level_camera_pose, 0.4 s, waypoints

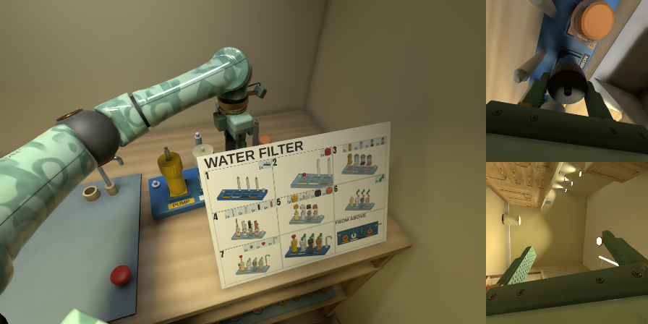R 113 681 -375, -77 -29 -57, 45 -88 -16, 110. L -23 416 469, 0 100 0, 46 0 -89, 55. Base. Camera 1425, 0 71 71, 100 0 0
R528670156423471443545412484110 L494604367500600500546500411055 B500500500

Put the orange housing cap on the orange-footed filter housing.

L494603367500600500546500411065
